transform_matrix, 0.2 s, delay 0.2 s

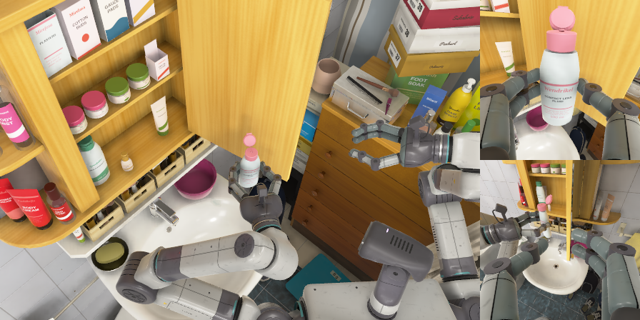R 375 80 1469, 33 89 -31, 94 -34 0, 30, tips 0 -24 145, 12 23 147, -12 23 147. L 393 305 1361, 99 13 -8, 13 -99 0, 40, tips 0 28 145, 12 -29 146, -12 -30 146. Camera -181 400 2213, 57 -7 -82, -6 -100 4
right matrix: 0.111 0.939 0.326 0.375 0.291 -0.344 0.893 0.080 0.950 -0.005 -0.311 1.469; gripper: 0.030; thumb: 0.000 -0.024 0.145; index: 0.012 0.023 0.147; middle: -0.012 0.023 0.147
left matrix: 0.083 0.127 0.988 0.393 0.006 -0.992 0.127 0.305 0.997 -0.004 -0.083 1.361; gripper: 0.040; thumb: 0.000 0.028 0.145; index: 0.012 -0.029 0.146; middle: -0.012 -0.030 0.146

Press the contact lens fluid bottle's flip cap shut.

right matrix: 0.111 0.939 0.326 0.375 0.291 -0.344 0.893 0.080 0.950 -0.004 -0.311 1.469
left matrix: 0.082 -0.128 0.988 0.361 -0.015 -0.992 -0.128 0.217 0.996 -0.005 -0.083 1.377; gripper: 0.026; thumb: 0.000 0.004 0.136; index: 0.012 -0.010 0.141; middle: -0.012 -0.010 0.141
